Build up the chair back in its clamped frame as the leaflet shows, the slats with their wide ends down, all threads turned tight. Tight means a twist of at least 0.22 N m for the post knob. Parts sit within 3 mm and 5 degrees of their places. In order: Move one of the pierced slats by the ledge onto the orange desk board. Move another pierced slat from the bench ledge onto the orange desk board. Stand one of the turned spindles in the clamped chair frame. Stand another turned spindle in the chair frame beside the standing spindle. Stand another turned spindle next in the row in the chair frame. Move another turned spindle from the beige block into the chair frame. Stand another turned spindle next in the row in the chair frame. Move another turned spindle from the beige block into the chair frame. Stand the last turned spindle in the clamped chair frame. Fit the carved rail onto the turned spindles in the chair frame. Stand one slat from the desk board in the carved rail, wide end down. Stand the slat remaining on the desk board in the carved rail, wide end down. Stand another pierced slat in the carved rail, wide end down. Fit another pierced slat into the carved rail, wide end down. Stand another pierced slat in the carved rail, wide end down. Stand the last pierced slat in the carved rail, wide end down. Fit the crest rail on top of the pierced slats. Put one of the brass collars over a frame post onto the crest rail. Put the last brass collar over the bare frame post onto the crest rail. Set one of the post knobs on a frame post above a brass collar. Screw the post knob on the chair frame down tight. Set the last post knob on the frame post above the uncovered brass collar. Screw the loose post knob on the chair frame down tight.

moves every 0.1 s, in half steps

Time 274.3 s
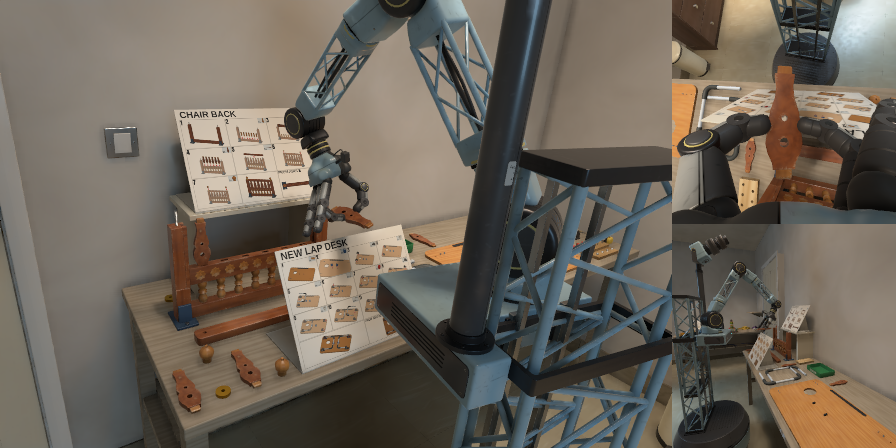C520 R513602535549582470424523438032t500471658i530620661m500527661r470623659e532469484

R585504569495492502500
R584504569495492502500
R584506569494492504500
R584506569492492504500
R584504569492492504500e515510542
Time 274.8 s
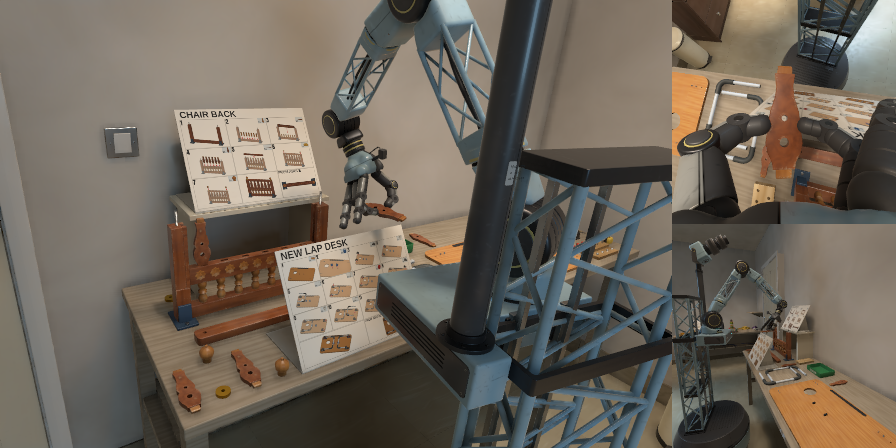C520 R537603553548582468428515432032t500471658i530620661m500527661r470623659e538470495

R584506569494492504500e515512542
R584506569495492502500e518514543
R584506569495492502500e520516545
R583506571494492504500e521516548
R582506572496492505500e523518549
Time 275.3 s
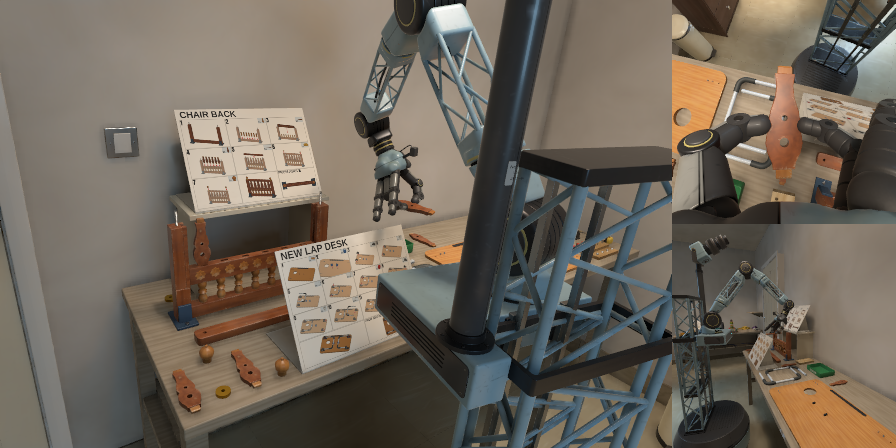C520 R560604572547581466433508426032t500471658i530620661m500527661r470623659e543475508

R583510571496490505500e525522549
R582518566496490505500e526524552
R585534554496492505500e525528554
R585550542497494503500e523532555
R583562530497494503500e521536554
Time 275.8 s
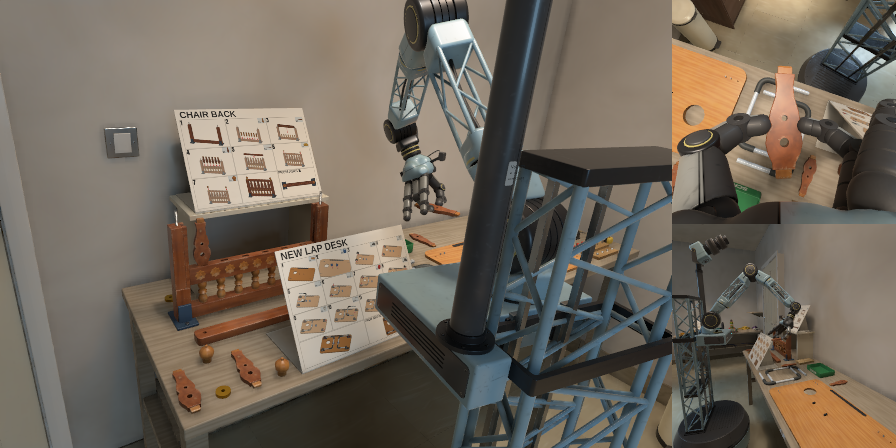C520 R583612589546581465438501421032t500471658i530620661m500527661r470623659e550482523

R578570524495494502500
R576576519492494504500
R573578516490496503500
R574578514491498501500
R568576512493496502500
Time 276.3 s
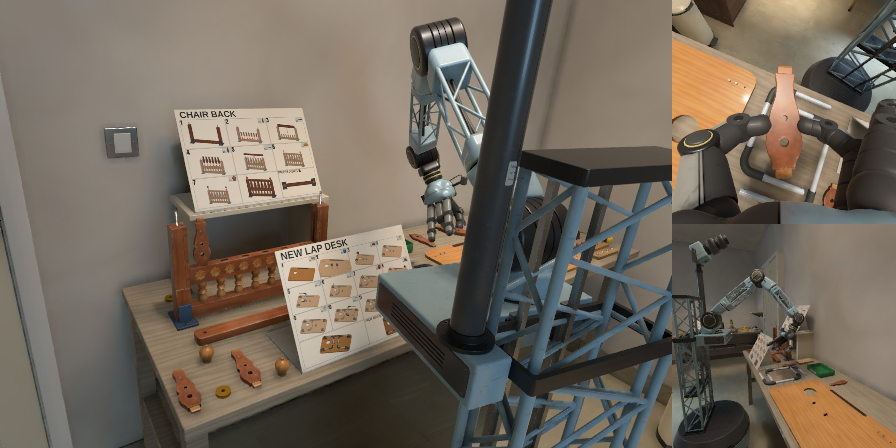C520 R604632594546579459442492419032t500471658i530620661m500527661r470623659e557497540

R533582497493494502500e505552544
R490588479495490502500e482548532
R453586470495488502500e468540518
R436578466496488505500e462536510
R427574471498490506500e461534507
